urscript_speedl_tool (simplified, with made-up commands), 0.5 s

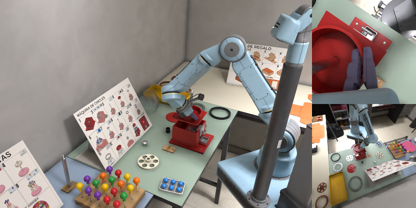R 188 748 1154, 62 76 18, 27 0 -96, 5. Base. Camera 918, 0 50 86, 100 0 0

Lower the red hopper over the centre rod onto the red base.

speedl(in_tool([-0.051, 0.001, 0.060, 0.00, 0.00, 0.00]), a=5)
rq_move(255)
set_base([0.000, 0.000, 0.000])
